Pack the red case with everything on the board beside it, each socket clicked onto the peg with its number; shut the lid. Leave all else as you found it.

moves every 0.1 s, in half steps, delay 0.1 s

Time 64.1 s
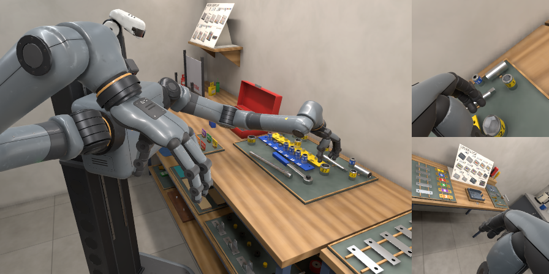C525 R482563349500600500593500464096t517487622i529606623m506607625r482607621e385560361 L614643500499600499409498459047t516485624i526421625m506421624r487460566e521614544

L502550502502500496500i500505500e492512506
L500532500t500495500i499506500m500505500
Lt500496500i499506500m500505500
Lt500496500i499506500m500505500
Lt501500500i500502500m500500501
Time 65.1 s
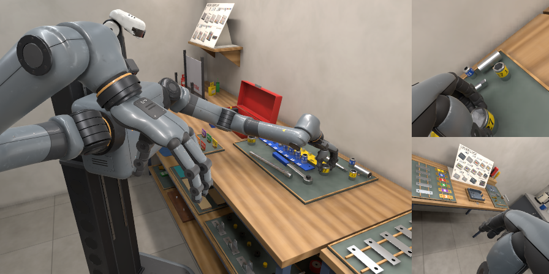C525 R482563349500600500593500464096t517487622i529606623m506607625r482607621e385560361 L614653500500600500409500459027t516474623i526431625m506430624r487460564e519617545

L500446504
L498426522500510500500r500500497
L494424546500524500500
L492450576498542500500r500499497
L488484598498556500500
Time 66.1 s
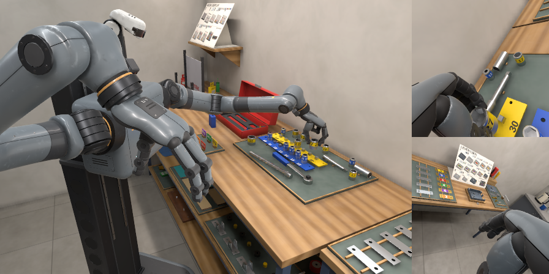C525 R482562350500600500594500465096t517487622i529606623m506607625r482607621e385560361 L611639531500600499401500517026t515473623i526431625m506430624r487458557e506608573

hold
hold
hold
L498500500500498500500
L498514500500494500500
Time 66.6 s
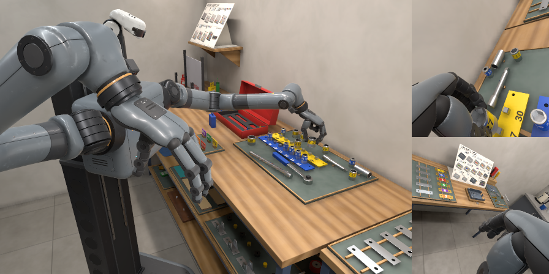C525 R482563349499600500593500464096t517487622i529606623m506607625r482607621e385560361 L611639534500600499403500525026t515473623i526431625m506430624r487458557e505607575

L498528498498490500500
L500536498498492500500
L500536498500496498500
L500532500
L498528500
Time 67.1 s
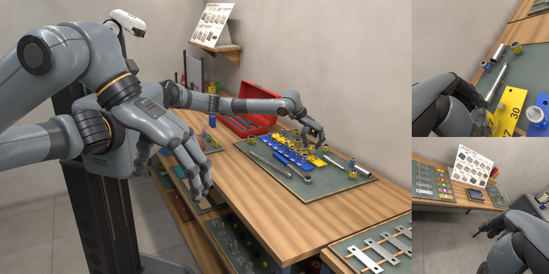C525 R482563349499600500593500464096t517487622i529606623m506607625r482607621e385560361 L611646534500600498402500519026t515473623i526431625m506430624r487458557e504610574

L498528500
L500534500
L500536500t511451472m500527487r500499499
L500542500
L500544502t509451472m500526488
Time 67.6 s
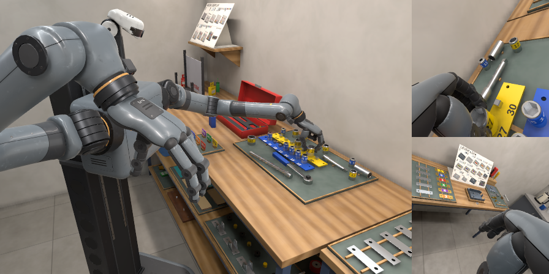C525 R481562349500600500593500464096t517487622i529606623m506607625r482607621e385560361 L610650534502600499402502519026t515473623i526431625m506430624r486458557e503612573

L500542502
hold
hold
hold
L500524500
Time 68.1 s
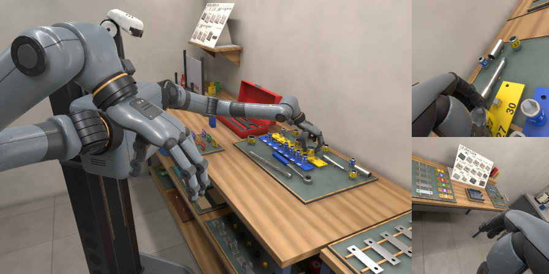C525 R481563349500600500593500464096t517487622i529606623m506607625r482607621e385560361 L610651534502600499402503519026t515473623i526431625m506430624r486457556e503613573

L500510500t506461482i498522492m500520492
L500508500500500504500t502486496i499508498m500507498
Lt500501500i500499500m500499500
L498508500
Lt500501500i500498500m500498500
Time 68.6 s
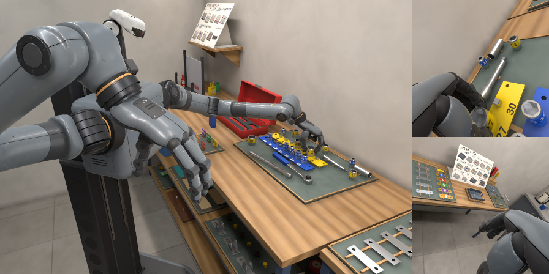C525 R482562349500600500593500464096t517487622i529606623m506607625r482607621e385560361 L611650534501600499402501519030t515476623i526430625m506429624r486457556e503612573

Lt500501500i500498500m500498500
Lt501506500i501495500m500495500r500501502
Lt501510500i501493500m500491500r500501505
Lt501507500i500496500m500494500r500501505
Lt501502500i500499500m500499500r500501505
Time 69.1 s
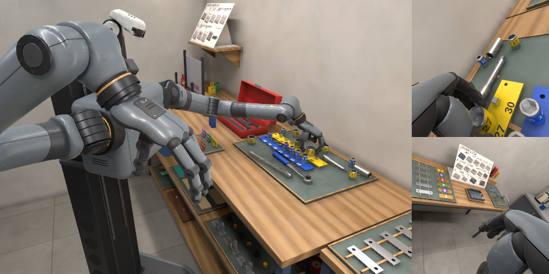C525 R482562349500600500593500464096t517487622i529606623m506607625r482607621e385560361 L610651534500600499402500519045t516483623i526423625m506421624r487458559e503613573

Li500501500m500503500r500501505
Lr500501505
L500496500m500502500
L500476502
L502452508
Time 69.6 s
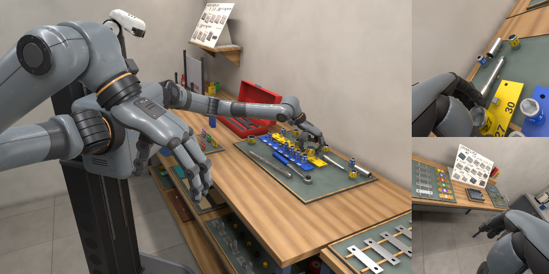C525 R482562349500600500593500464096t517487622i529606623m506607625r482607621e385560361 L610651534500600499402500519044t517483623i526423625m506423624r487460566e503612573

L506440538500496500500
L510444572500490502500
L514470602502488502500
L518498618502486502500
L518512622500484502500
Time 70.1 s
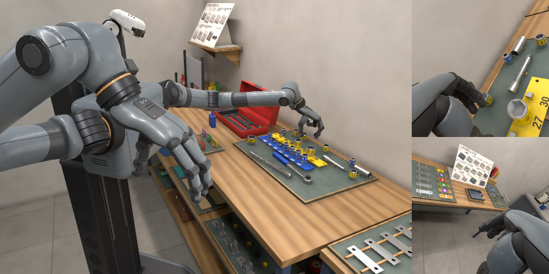C525 R482563349500600500593500464096t517487622i529606623m506607625r482607621e385560361 L613639552499600500401499512044t517483623i526423625m506423624r487459567e503606577

L518510614500486502500
L514506592502488502500
L510504564502492500500
L504504532502496500500
hold
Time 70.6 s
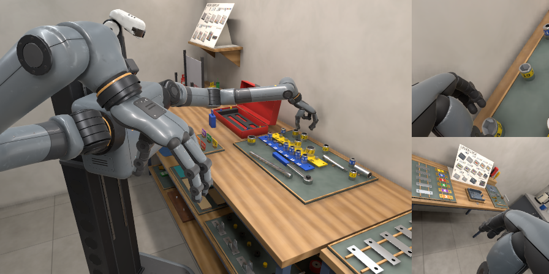C525 R482562349500600500593500464096t517487622i529606623m506607625r482607621e385560361 L616642576498600499400498501044t517483623i526423625m506423624r487459567e504603577

L500500500
hold
L500504500
L500522500500500498500
L500542500t500498501i500503500m500502501
L498552500500500496500t500496501i499505500m500505501
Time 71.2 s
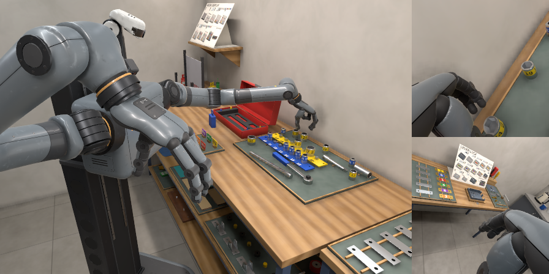C525 R482563349500600500593500464096t517487622i529606623m506607625r482607621e385560361 L617645576498600500400498501044t517483623i526423625m506423624r487459567e504605577

L498550500t500496500i499505500m500505500
L498532500t500495500i499505500m500506500
L500510500t500495500i499506500m500506500
Li499506500m500501500
Lt500496500i499506500
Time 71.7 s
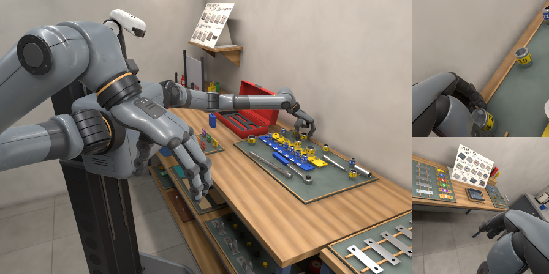C525 R482563349500600500593500464096t517487622i529606623m506607625r482607621e385560361 L617653576500600500400500501029t517477624i525432625m506431625r487459567e502608576

Lt500491498i500505499m500506498
Lt503473491i499513495m500515494r500500498
Lt505458481i498521491m500522490r500500497
L500496500t505463484i498519493m500519492
L498476498t505463484r500500497
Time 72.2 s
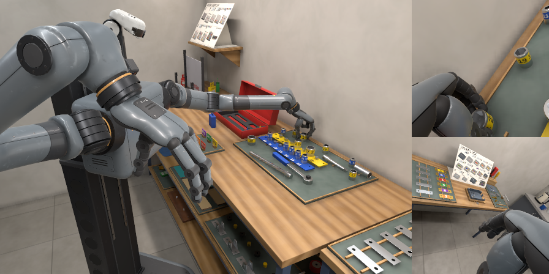C525 R482563349500600500593500464096t517487622i529606623m506607625r482607621e385560361 L616653576500600500400500501023t516473623i525435624m506433624r487459564e502608576

L494452496500498498500m500520492r500500497e492480516
L486428480500494498500t506462482i498521492m500521491e490474522
L478418458500490500500r500500497e486474522
L472438426500476500500t507458479i498524491m500524489
L470468398500464500500t507454474i498526489m500526487r500499497
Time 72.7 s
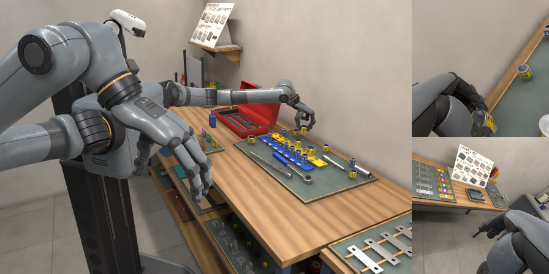C525 R482562350499600500593500464096t517487622i529606623m506607625r482607621e385560361 L614640572501600500400501497023t516473623i525434624m506432624r487459561e500603580

L472492388498458500500t508452472i498527488m500527486
L476500396498460500500r500499498
L482510422498472500500r500499499
L488518452498486500500
L492514478500494500500
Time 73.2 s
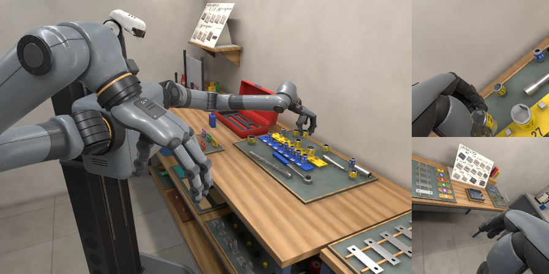C525 R482563349499600500593500464096t517487622i529606623m506607625r482607621e385560361 L607637546502600500407501465022t516472623i525434624m506432624r487458557e502608576

hold
hold
hold
L502502500
L504514500500498502500
L504530500
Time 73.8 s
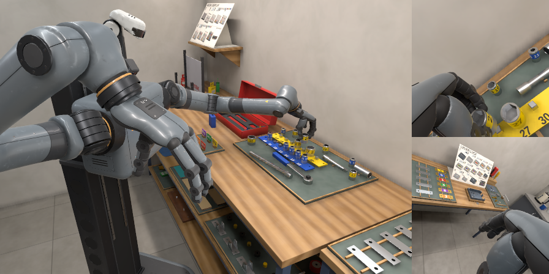C525 R482563349500600500593500464096t517487622i529606623m506607625r482607621e385560361 L606639543502600500408501462022t516472623i525434624m506432624r487458557e503609575

L504536500502498500500
L502536500502498500500
L500532500500498500500
L500530500
L500528502
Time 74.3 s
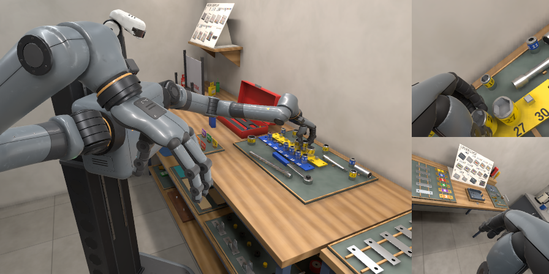C525 R482563349500600500593500464096t517487622i529606623m506607625r482607621e385560361 L607648543501600500408501460022t516472623i525434624m506432624r487458557e503613574

L500536502
L500538502
L500542502
L500544504
L500546504
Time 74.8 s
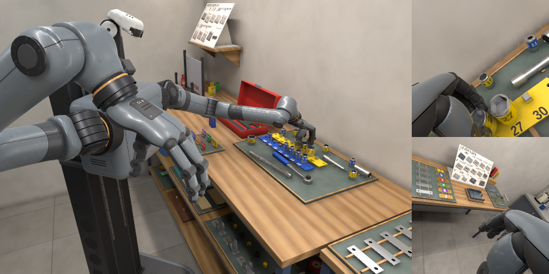C525 R481562349500600500593500464096t517487622i529606623m506607625r482607621e385560361 L607650543503600501408503460022t516472623i525435624m506433624r487458557e502614573

L500546504
hold
hold
L500522502
L500510502t506462483i498520493m500520492
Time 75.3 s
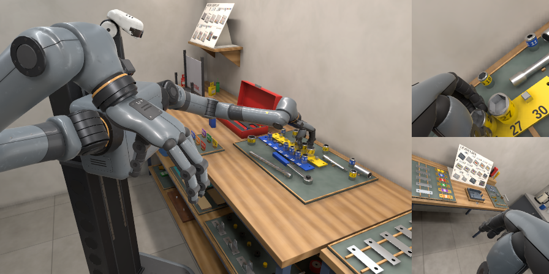C525 R481563349500600500593500464096t517487622i529606623m506607625r482607621e385560361 L607651543502600501408503460022t516473622i525435624m506433624r487458557e502614573

L500506502t502486496i499507498m500508498
Lt500501500i500499500m500499500
Li500499500
Lt500501500i500498500m500498500
Lt500501500i500498500m500498500
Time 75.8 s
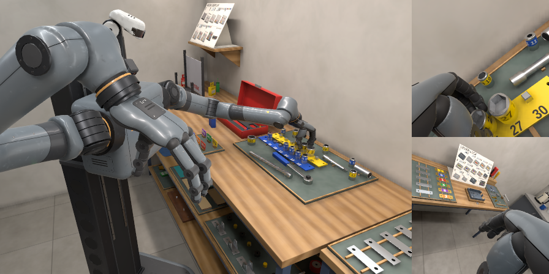C525 R482563349500600500593500464096t517487622i529606623m506607625r482607621e385560361 L607651543501600501408501460027t516476623i525433624m506431624r487458557e502614573

Lt500506500i501495500m500495500r500501501
Lt501508500i501491500m500493500r500501505
Lt501506500i501493500m500495500r500501505
Lt501502500i500498500m500499500r500501506
Lt500499500r500501505
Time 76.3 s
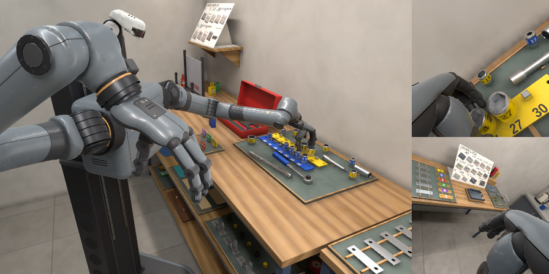C525 R482562349500600500593500464096t517487622i529606623m506607625r482607621e385560361 L607651543501600500408501460042t516483623i526424624m506424624r487459562e502614573

Lt500499501
L500496500t500499501r500500502
L500474502r500500501
L500452510i500499500
L502442540
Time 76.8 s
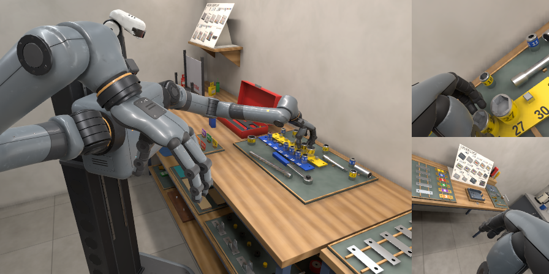C525 R482562349500600500593500464096t517487622i529606623m506607625r482607621e385560361 L607647544501600500408501460040t517482624i526426624m506425624r487460566e502613573

L504446578
L506470608500498502500
L508498624e482474528
L508510626500498502500e482476524
L508510620500498502500e488482516
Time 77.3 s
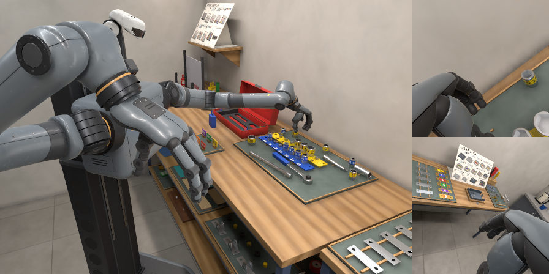C525 R482562349500600500593500464096t517487622i529606623m506607625r482607621e385560361 L609640569499600500409499459040t517481624i526425624m506425624r487460566e499607580

L506508596e494486510
L502506568
L500502534500500500500
L500500510
hold
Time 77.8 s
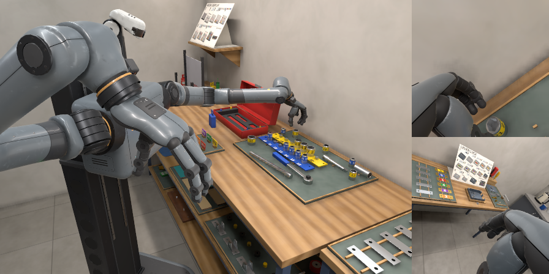C525 R482562349500600500593500464096t517487622i529606623m506607625r482607621e385560361 L609642588498600500409498459040t517481624i526425624m506425624r487460566e497603582

hold
hold
L500500500
L500512500
L500534496500500498500
L500550496500500496500t500495500i500504501m500504501
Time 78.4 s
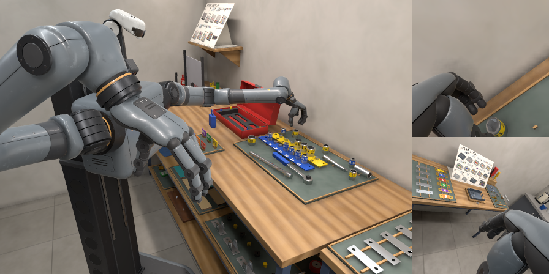C525 R482562349500600500593500464096t517487622i529606623m506607625r482607621e385560361 L609643588498600500409498458040t517481624i526425624m506425624r487460566e497604582

L500556498
L500544500t500495500i500505500m500505500
L500520500t500495500i499507500m500506500
Lt500495500i499507500m500506500
Lt500495500i499506500m500502500
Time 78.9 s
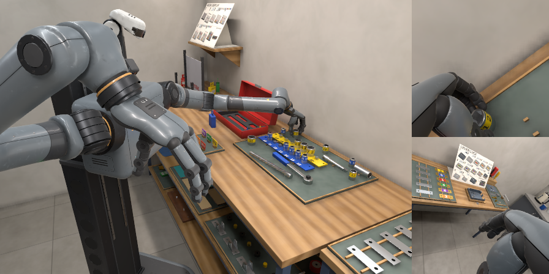C525 R482562349500600500593500464096t517487622i529606623m506607625r482607621e385560361 L610653587500600500409500459029t517476624i526431625m506430625r487460566e496608581

Lt500499500i499507500m500499500
Lt502481494i499511497m500510496r500500499
L500500500t505463483i498519492m500520491r500500497
Lt505462483i498519492
L500486500t505462483i498521492m500520492r500500497
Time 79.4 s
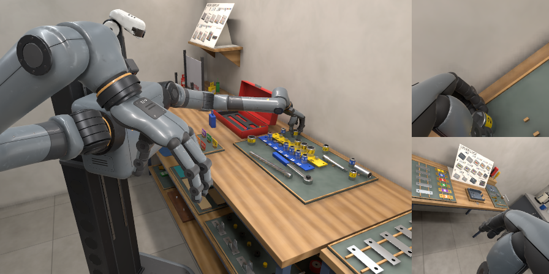C525 R482563349500600500593500464096t517487622i529606623m506607625r482607621e385560361 L610653587500600500409500459020t516471623i525436625m506434624r487460565e496608581

L500460500i498522491m500520491r500500497
L494434486t506462482m500521491r500500497
L480420458500498500500t507459479i498523490m500522490r500500497
L466436430502498498500t508455475i498526489m500524488r500500497
L454474406502498498500t509451471i498528487m500527486
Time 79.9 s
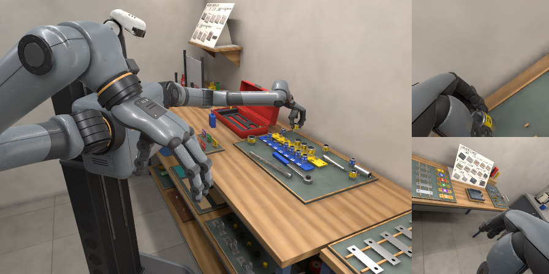C525 R482562350499600500593500464096t517487622i529606623m506607625r482607621e385560361 L608641583500600500409500458019t516471623i525436625m506434625r487460560e495605583

L456502406500496498500r500499498e480510508
L466508424
L478506452r500499499
L490504478
Lr500499499
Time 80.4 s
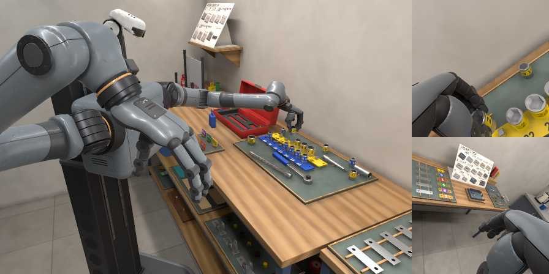C525 R482563349499600500593500464096t517487622i529606623m506607625r482607621e385560361 L598639563502600501410502456018t516470623i525437625m506434624r487459557e491607585

L500500500
hold
L500508500500498500500
L502522500500496502500
L502532500502494502500
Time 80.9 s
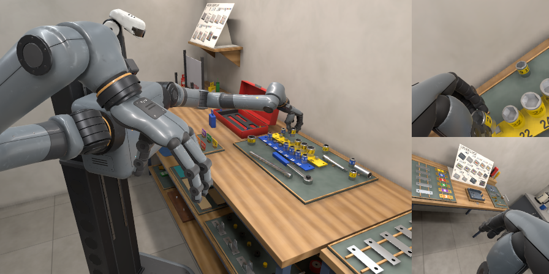C525 R482563349500600500593500464096t517487622i529606623m506607625r482607621e385560361 L598641562502600500411502455018t516470623i525436625m506434624r487458557e491607585

L502536500
L500536500
L500532500
L500528500
L498532502
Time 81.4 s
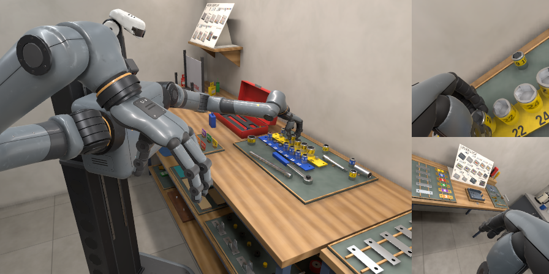C525 R482562349500600500593500464096t517487622i529606623m506607625r482607621e385560361 L599649562502600502412503453018t516470623i525437625m506434624r487458557e491610583

L498538502
L500540502
L500544504
L498546504
L500546504
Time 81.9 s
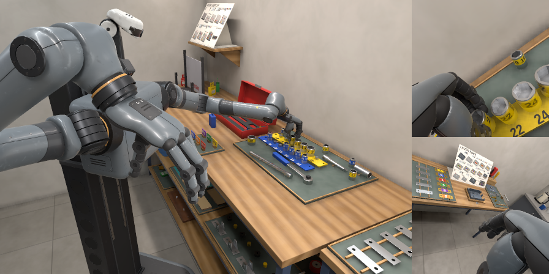C525 R481563349500600500593500464096t517487622i529606623m506607625r482607621e385560361 L599651562503600502412504453018t515470623i525437625m506434624r487458557e491611583

hold
hold
L500522504
L500510504t506461482i498522492m500521491
L500506502t502486496i499508498m500508498
Lt500501500i500499500m500499500
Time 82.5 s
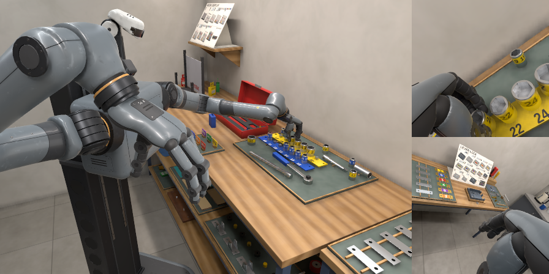C525 R482563349500600500593500464096t517487622i529606623m506607625r482607621e385560361 L599650562502600502412502453018t515470623i525437625m506434624r487458557e491611583

Li500499500
Lt500501500i500498500m500498500
Lt500501500i500498500m500498500
Lt500506500i500495500m500495500r500501502
Lt501509499i501492499m500492499r500501505
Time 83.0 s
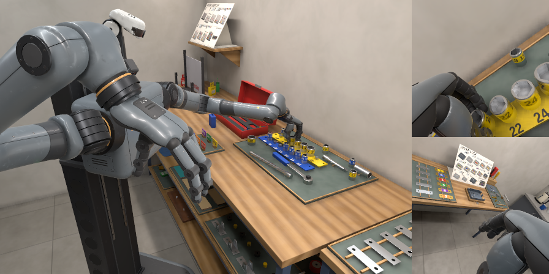C525 R482562349500600500593500464096t517487622i529606623m506607625r482607621e385560361 L599651562501600501412502453025t515474623i525434625m506431625r487458557e491612583

Lt501506500m500495500r500502506
Lt501502500i500497500m500499500r500501506
Lm500502500r500500505
Lm500502500
L500496500r500500502
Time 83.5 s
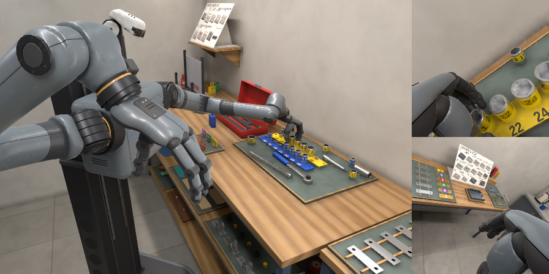C525 R482562349500600500593500464096t517487622i529606623m506607625r482607621e385560361 L599651562501600501412502453038t516480623i526426625m506426624r487460564e491612583

L500478500
L502458504
L508440524
L514436546
L524456572
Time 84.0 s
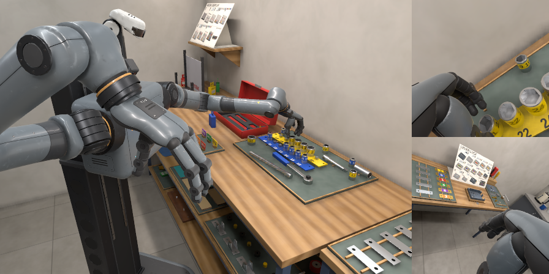C525 R482563349500600500593500464096t517487622i529606623m506607625r482607621e385560361 L599643564501600501412502453037t516480623i526427625m506427624r487460566e492609584

L530484588
L526500578
L518502556
L510500528
L502498508
